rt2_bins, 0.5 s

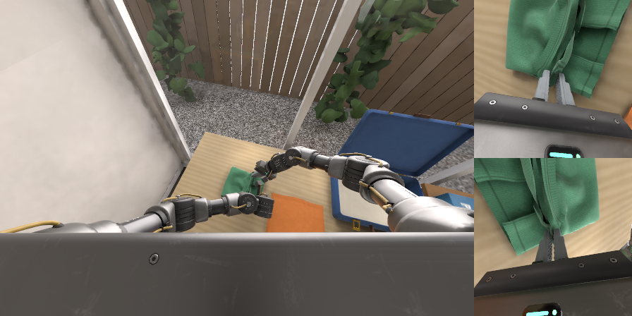R 502 -98 41, 9 53 -84, 33 78 53, 6. L 367 -43 43, 41 29 -87, -26 -87 -42, 14. Base. Head 0 58. Camera 119 0 839, 53 0 -85, 0 -100 0

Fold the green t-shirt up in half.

0 128 128 128 128 128 128 216 128 128 129 128 129 128 215 128 128 128 128 128
